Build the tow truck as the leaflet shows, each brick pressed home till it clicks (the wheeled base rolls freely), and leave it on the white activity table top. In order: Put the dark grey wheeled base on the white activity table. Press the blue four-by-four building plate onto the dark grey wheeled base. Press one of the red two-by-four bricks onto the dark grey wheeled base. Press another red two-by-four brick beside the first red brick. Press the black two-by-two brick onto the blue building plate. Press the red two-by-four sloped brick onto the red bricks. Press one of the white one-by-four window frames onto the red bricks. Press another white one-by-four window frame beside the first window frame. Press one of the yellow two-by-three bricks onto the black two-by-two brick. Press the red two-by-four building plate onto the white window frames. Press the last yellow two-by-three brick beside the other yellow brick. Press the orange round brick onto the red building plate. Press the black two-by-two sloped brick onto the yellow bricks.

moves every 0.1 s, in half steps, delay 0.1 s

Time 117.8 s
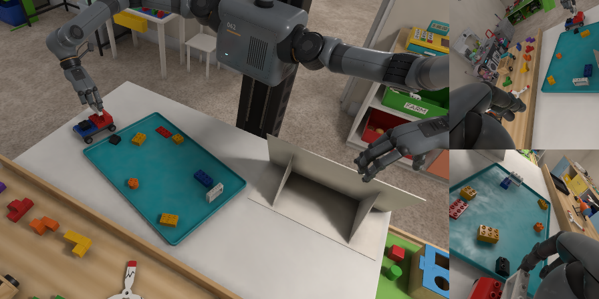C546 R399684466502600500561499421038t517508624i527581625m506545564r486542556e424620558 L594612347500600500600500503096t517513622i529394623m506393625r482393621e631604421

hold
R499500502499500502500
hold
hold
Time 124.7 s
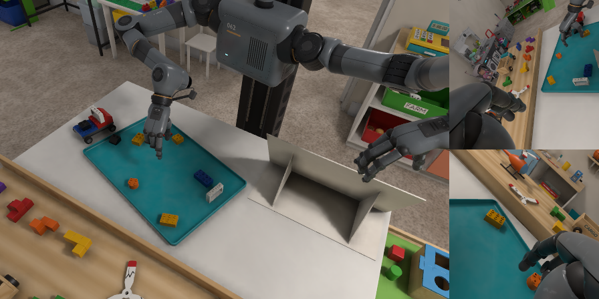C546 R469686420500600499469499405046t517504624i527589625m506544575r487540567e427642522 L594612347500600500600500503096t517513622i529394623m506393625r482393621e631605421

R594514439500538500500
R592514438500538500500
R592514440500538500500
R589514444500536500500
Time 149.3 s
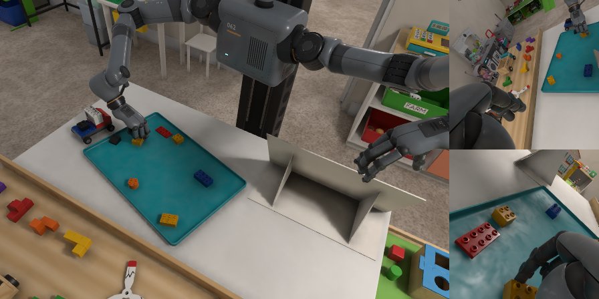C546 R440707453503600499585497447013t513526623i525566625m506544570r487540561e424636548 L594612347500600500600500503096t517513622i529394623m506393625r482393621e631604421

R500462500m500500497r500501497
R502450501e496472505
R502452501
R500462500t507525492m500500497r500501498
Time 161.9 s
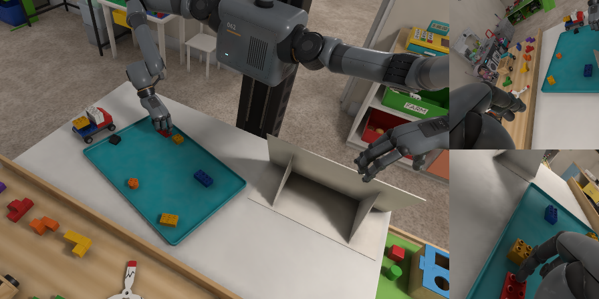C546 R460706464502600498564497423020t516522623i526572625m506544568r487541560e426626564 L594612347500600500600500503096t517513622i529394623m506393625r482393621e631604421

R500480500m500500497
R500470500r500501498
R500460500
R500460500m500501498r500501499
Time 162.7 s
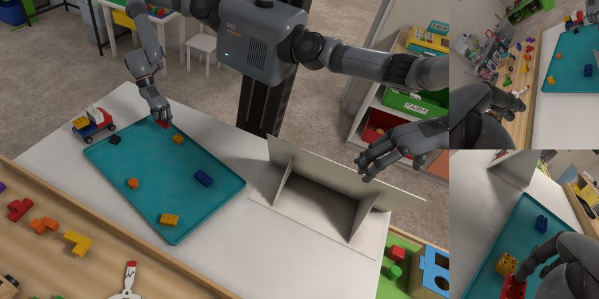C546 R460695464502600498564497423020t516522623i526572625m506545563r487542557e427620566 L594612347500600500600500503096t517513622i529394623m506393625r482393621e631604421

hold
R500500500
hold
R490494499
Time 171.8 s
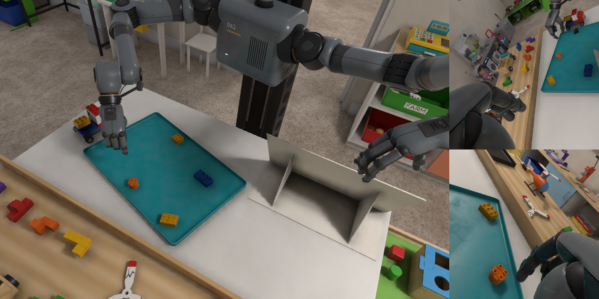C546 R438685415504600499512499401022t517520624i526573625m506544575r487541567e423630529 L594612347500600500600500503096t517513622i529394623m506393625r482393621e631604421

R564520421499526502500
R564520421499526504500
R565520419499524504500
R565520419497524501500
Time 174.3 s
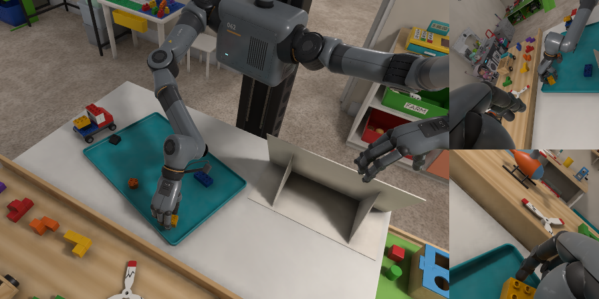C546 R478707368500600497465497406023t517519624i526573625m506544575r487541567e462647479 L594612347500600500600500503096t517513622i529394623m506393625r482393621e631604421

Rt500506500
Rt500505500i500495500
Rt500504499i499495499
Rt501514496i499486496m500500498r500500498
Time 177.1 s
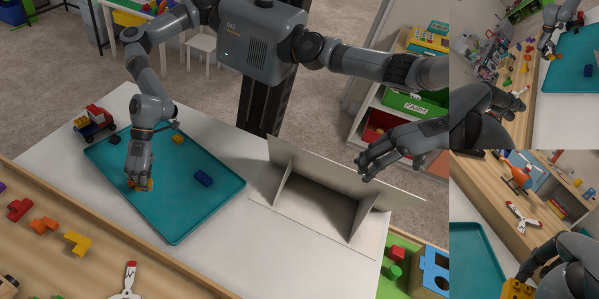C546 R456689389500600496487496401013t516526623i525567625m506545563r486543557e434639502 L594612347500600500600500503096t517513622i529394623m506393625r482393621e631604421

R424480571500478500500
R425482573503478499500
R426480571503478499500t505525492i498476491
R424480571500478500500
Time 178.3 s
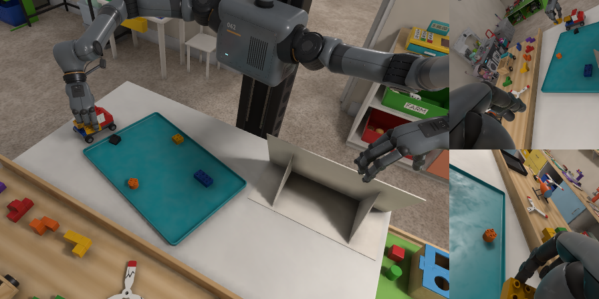C546 R407678436502600497536497407013t517526623i525567625m506545563r486543557e422624544 L594612347500600500600500503096t517513622i529394623m506393625r482393621e631604421

R424506571502478501500
R435520562502482501500e500504500
R447534549501486498500e500510492
R468538528500492500500
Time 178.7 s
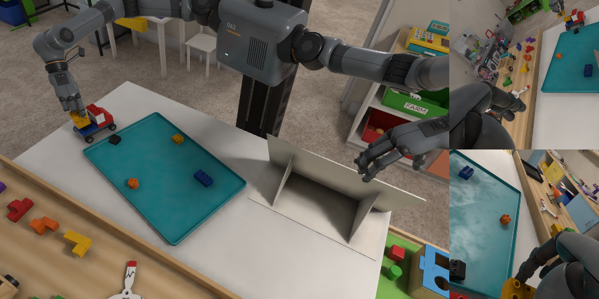C546 R392679451503600497550496414013t517526623i525567625m506545563r486543557e422625546 L594612347500600500600500503096t517513622i529394623m506393625r482393621e631604421

R488536511502496501500
R499522504
hold
hold
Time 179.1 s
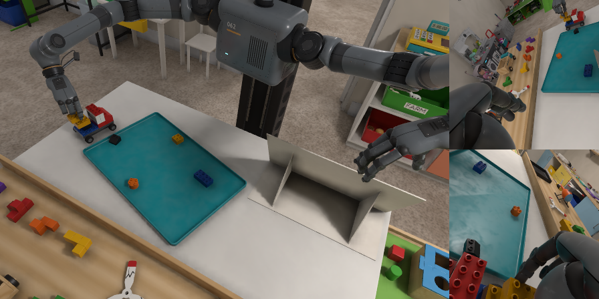C546 R388686455503600498554496416013t517526623i525567625m506545563r486543557e422628545 L594612347500600500600500503096t517513622i529394623m506393625r482393621e631604421

hold
R499500497500498500500
R499504496500496500500
R499506496500496500500
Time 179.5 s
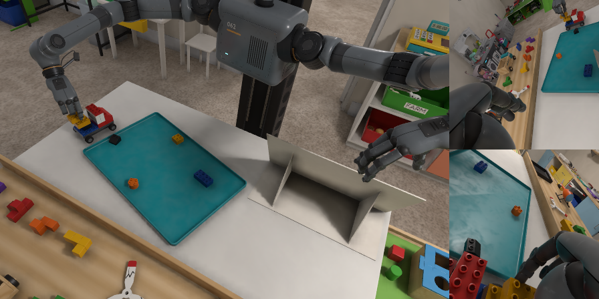C546 R388687455503600498555497417013t517526623i525567625m506545563r486543557e422628544 L594612347500600500600500503096t517513622i529394623m506393625r482393621e631604421

R499506497500496500500
R500504500
R500504500
R500504500
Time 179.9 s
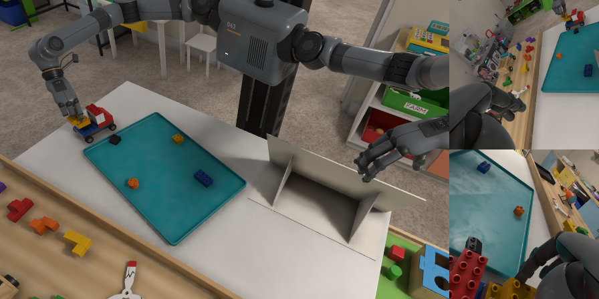C546 R388688454503600498557497418013t517526623i525567625m506545563r486543557e422629543 L594612347500600500600500503096t517513622i529394623m506393625r482393621e631604421

R500504500
hold
R499502502
hold
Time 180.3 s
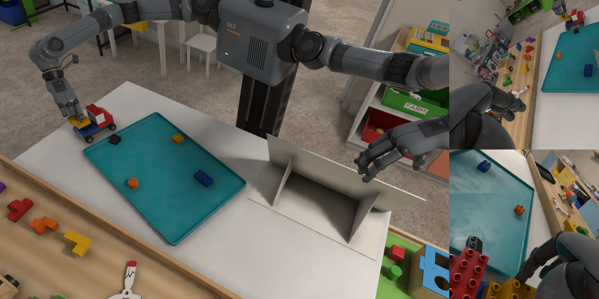C546 R387688454503600498557497418013t517526623i525567625m506545563r486543557e422629543 L594612347500600500600500503096t517513622i529394623m506393625r482393621e631604421

hold
R500504500
hold
R500508500
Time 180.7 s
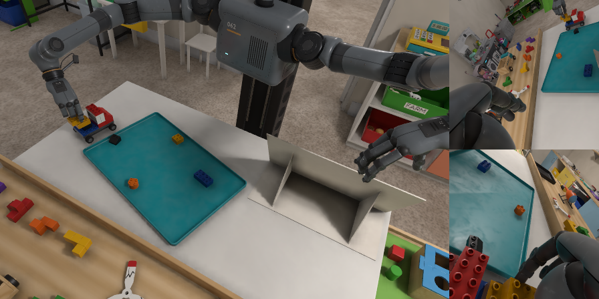C546 R387689454503600498557497418013t516526623i525567625m506545563r486543557e422629543 L594612347500600500600500503096t517513622i529394623m506393625r482393621e631604421

R500512500
R500516500
R500520500
R500522500
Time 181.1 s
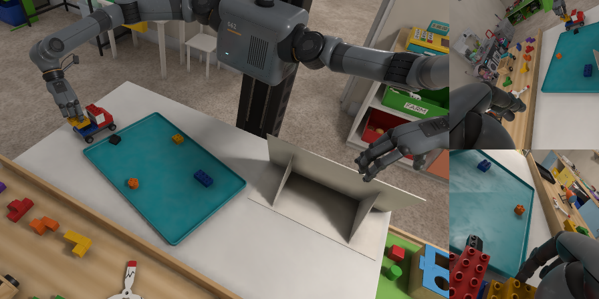C546 R387689454503600498557497418013t516526623i525567625m506545563r486543557e422629542 L595612347500600500600500503096t517513622i529394623m506393625r482393621e631604421

R499520502
R499522502
hold
Rt506525492i498474490
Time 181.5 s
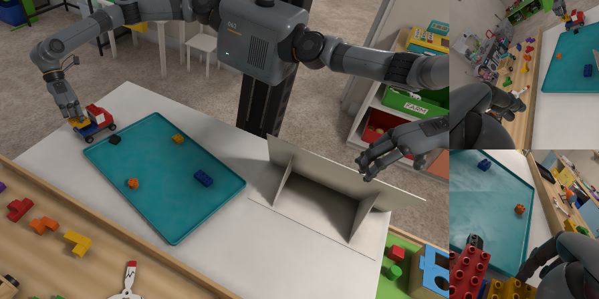C546 R387690454503600498557496418013t516526623i525567625m506545563r486543557e422630542 L595612347500600500600500503096t517513622i529394623m506393625r482393621e631604421

hold
hold
hold
R499516502
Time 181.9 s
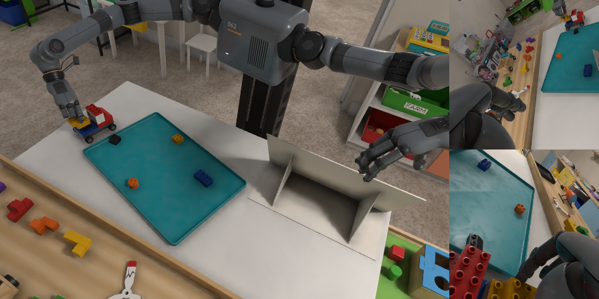C546 R387690454503600498557496418013t516526623i525567625m506545563r486543557e422630542 L595612347500600500600500503096t517513622i529394623m506393625r482393621e631604421

R499510502
R500506500
R500502500t504520494i498480493
Rt501507499i499493499
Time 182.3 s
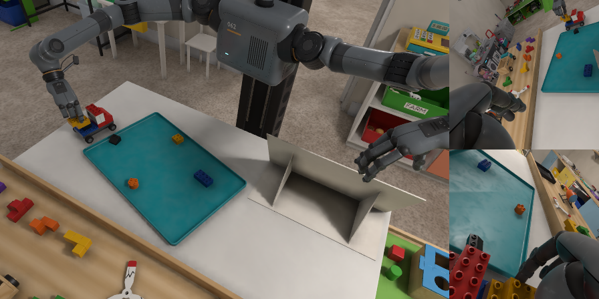C546 R387689454503600498557497418013t516526623i525567625m506545563r486543557e422630542 L594612347500600500600500503096t517513622i529394623m506393625r482393621e631604421

Rt500499500i500501500
Rt500499500i500501500
Rt500499500i500502500
R500502500t500498500i500502500
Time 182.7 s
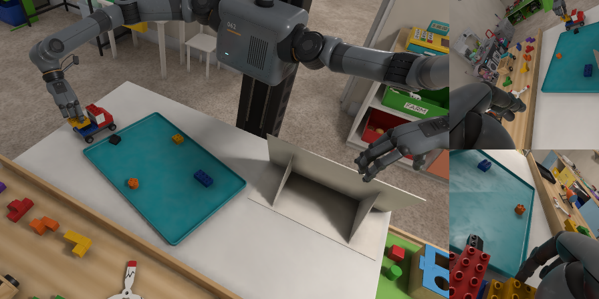C546 R387690454503600498557497418016t516524623i526569625m506545563r486543557e422630542 L594612347500600500600500503096t517513622i529394623m506393625r482393621e631604421

Rt501494500i501505500m500500502r500499501
Rt501492500i501506500m500499506r500499505
Rt501495500i500504500m500500506
Rm500500506r500499505
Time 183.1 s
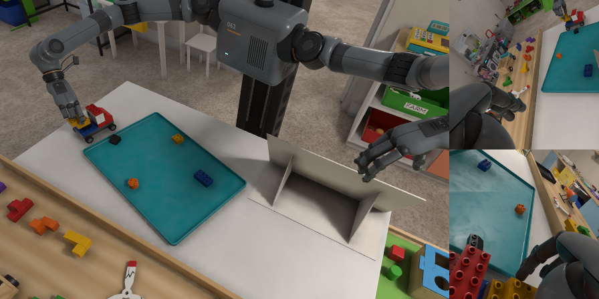C546 R387690454503600498557497418025t517518624i526574625m506544567r487541559e422630542 L594612347500600500600500503096t517513622i529394623m506393625r482393621e631604421

Rm500500506r500499505
Rr500499505
Rm500499504
hold
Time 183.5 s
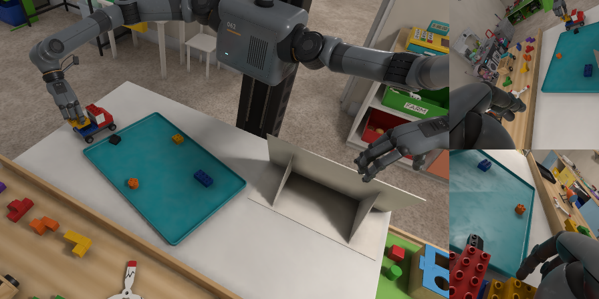C546 R387690454503600498557497418026t517517623i526575625m506544573r487540566e422630542 L594612347500600500600500503096t517513622i529394623m506393625r482393621e631604421

hold
R500482500
R503464497
R520452483500498500500
R538450466500496500500t500502500i500498500e497476495
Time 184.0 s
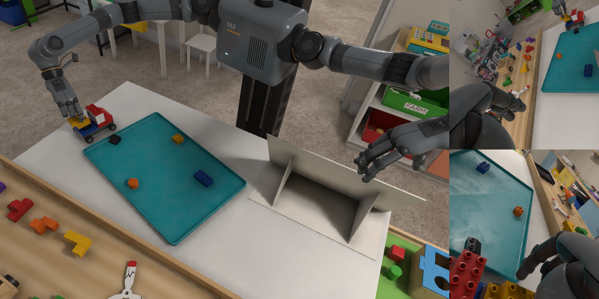C546 R388686454503600498557497418026t517517623i526575625m506543575r487540567e422628543 L594612347500600500600500503096t517513622i529394623m506393625r482393621e631604421

R556466446500494500500t500505499i499495499m500500499
R572486430500492500500t500502500i500498500m500501500
R578500424500492500500t500505499i499495499m500500499
R575508425500492500500t500499500i500501500m500500501
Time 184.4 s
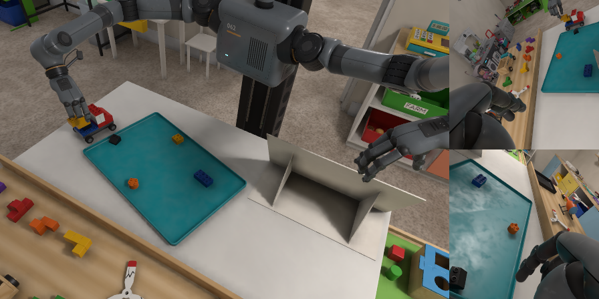C546 R399679443503600499560497420021t517520623i526572625m506544574r487540567e422626539 L594612347500600500600500503096t517513622i529394623m506393625r482393621e630605421

R575520427500492500500
R576526429498492499500t500498501e508514448
R574532429498492499500
R572532428499492502500
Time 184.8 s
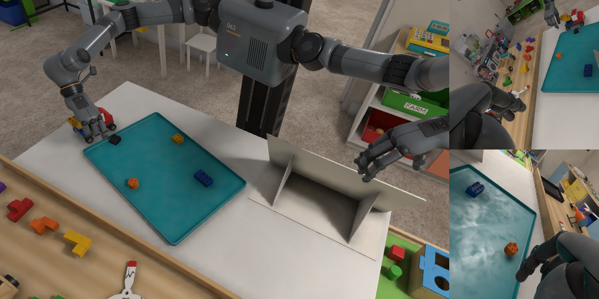C546 R416683427503600499565497424022t517520623i526572625m506544575r487540567e423630528 L594612347500600500600500503096t517513622i529394623m506393625r482393621e631605421

R574534431499494502500
R574532429497494501500
R571534434498492499500
R563530440498494499500e529510440
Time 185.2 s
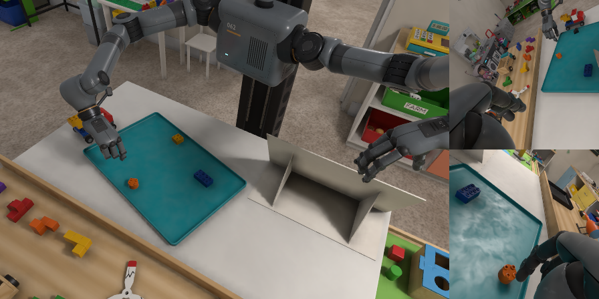C546 R432690411503600499569497428022t517520624i526572625m506544575r487540567e428635513 L594612347500600500600500503096t517513622i529394623m506393625r482393621e631604421

R548522454500496500500
R532512470499496502500
R517506486
hold
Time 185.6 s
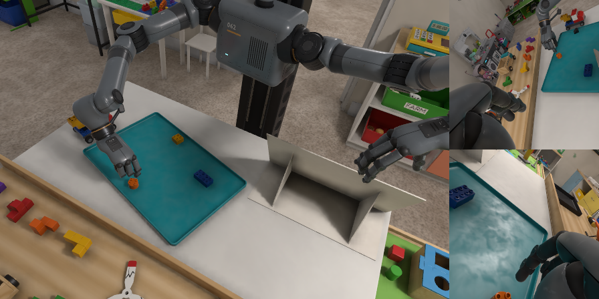C546 R443695400502600499572498431022t517520624i526572625m506544575r487540567e433636502 L594612347500600500600500503096t517513622i529394623m506393625r482393621e631604421

hold
hold
R498518499500496500500
R498538499500494500500
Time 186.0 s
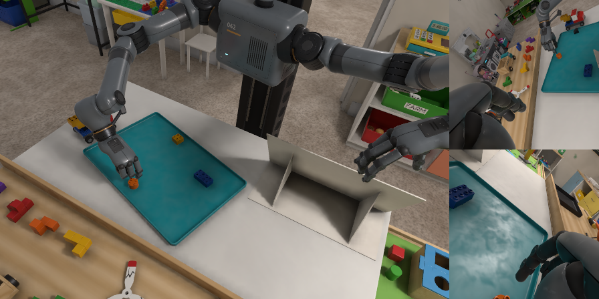C546 R444695400502600499573497431022t517520624i526572625m506544575r487540567e433637502 L594612347500600500600500503096t517513622i529394623m506393625r482393621e631604421

R500546500
R500542500500498500500
R500532500500498500500
R500522500
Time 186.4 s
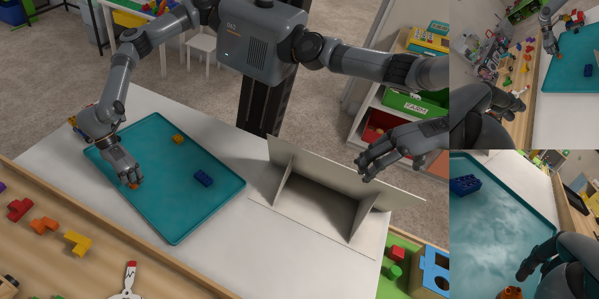C546 R444704400503600499575497434022t517520624i526572625m506544575r487540567e436641500 L594612347500600500600500503096t517513622i529394623m506393625r482393621e631604421

R500510500
hold
hold
Rt500504500i500499501
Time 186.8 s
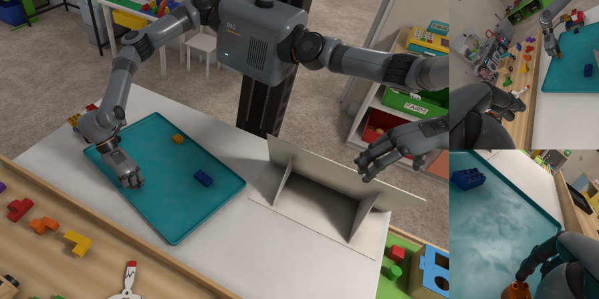C546 R444707400502600499575497434022t517520624i526572625m506544575r487540567e437642499 L594612347500600500600500503096t517513622i529394623m506393625r482393621e631604421

R500500500t500506500i500496501
Rt500506500i500496500
Rt500505500i499493500
Rt500501499i500497499
Rt501510498i499488497m500500498r500500499
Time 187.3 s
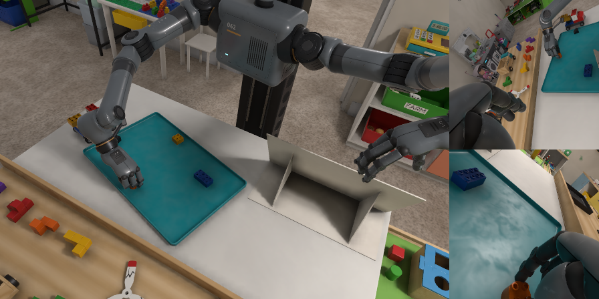C546 R444707400502600499575497434015t517525624i526569625m506544575r487540567e437642499 L594612347500600500600500503096t517513622i529394623m506393625r482393621e631604421

Rt502521494i498479493m500500497r500500497
Rt503528491i498474490
Rm500500497r500500497
Rt506528491i498474490m500500497r500500497
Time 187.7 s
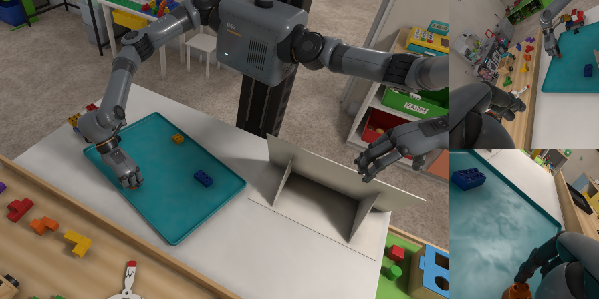C546 R444707400502600499575497434013t515526623i525566625m506544573r487540564e437642499 L594612347500600500600500503096t517513622i529394623m506393625r482393621e631604421

R500498500t507527491m500500497r500500497
R500490500t508526492m500500497r500500497
R500478500t507525492i498476491m500500497r500500497
R500462500t507523493i498477491m500500497
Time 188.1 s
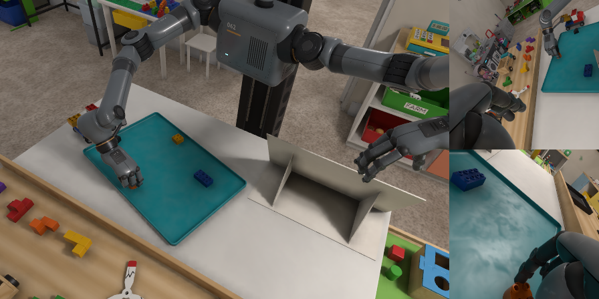C546 R444706400502600499575497434012t514527623i525566625m506544569r487540561e437642499 L594612347500600500600500503096t517513622i529394623m506393625r482393621e631604421

R499452502t506522493i498478492m500500497r500501498
R499452502t506521494i498479493m500500497r500501498
R500462500t506521494e492478506
R498480499i498480493m500501498r500501499
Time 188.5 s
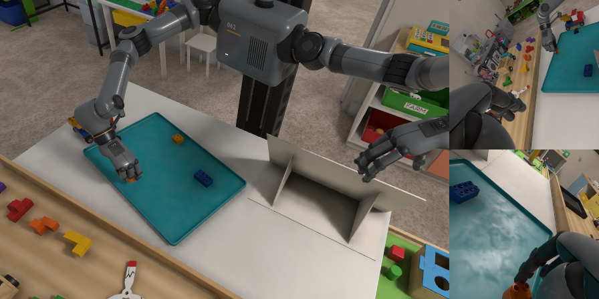C546 R444697400502600499575497434012t515526623i525567625m506544565r487541558e435638501 L594612347500600500600500503096t517513622i529394623m506393625r482393621e631604421

R500494500t506520494
Rr500501499
Rt505519495i498481494
R499498504t505520494i498480493
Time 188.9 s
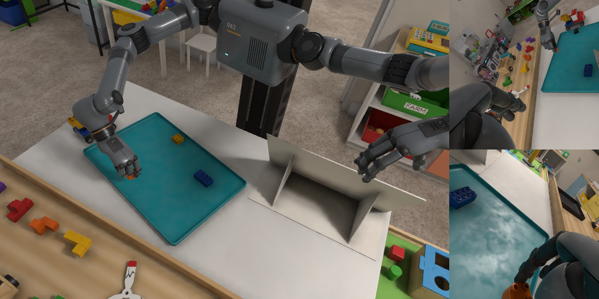C546 R443694400502600499575497434013t516526623i525567625m506545564r487542557e434636501 L594612347500600500600500503096t517513622i529394623m506393625r482393621e631604421

R491494516500504500500t505521494
R478488531500508500500
R463478551500514500500
R453470569501518498500
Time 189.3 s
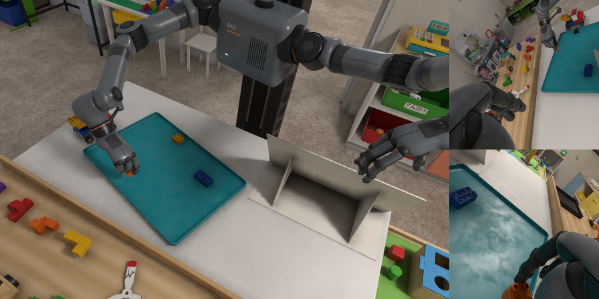C546 R441693403502600499573498432013t516526623i525567625m506545564r486542556e431636505 L595612347500600500600500503096t517513622i529394623m506393625r482393621e631604421

R449468578499522497500e462476595
R446468580500522500500e469468593
R446466582500522500500
R446466582501522498500
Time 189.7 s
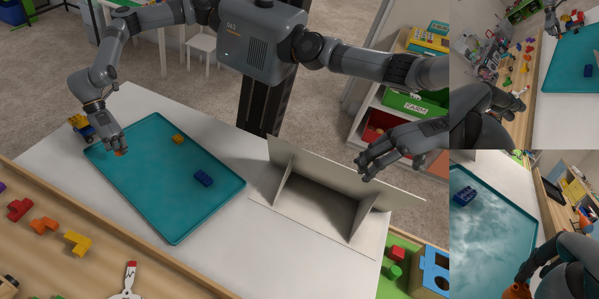C546 R430686419502600498561497421013t516526623i525567625m506545564r486542556e424631525 L594612347500600500600500503096t517513622i529394623m506393625r482393621e631604421

R446468582503522499500
R446472582502522501500
R443478583500522500500
R442484585501524498500e513454579
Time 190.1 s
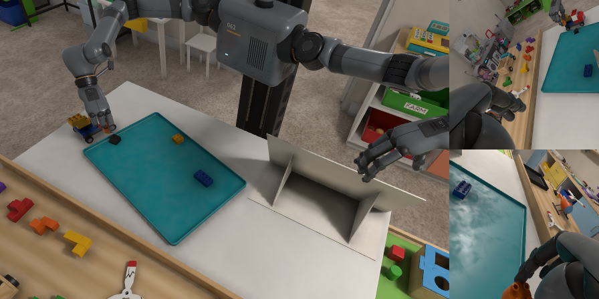C546 R418679437502600498546497412013t516526623i525567625m506545564r486542556e422624545 L594612347500600500600500503096t517513622i529394623m506393625r482393621e631604421

R442492585501524498500
R443500583500522500500
R446504580502522501500
R453506571502520501500
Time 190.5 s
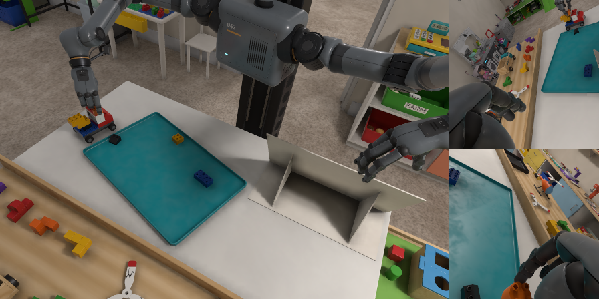C546 R406677456502600497530496405013t516526623i525567625m506545564r486542556e426615562 L594612347500600500600500503096t517513622i529394623m506393625r482393621e631604421

R467516546500512500500
R482522524500506500500
R493516508
R499506502
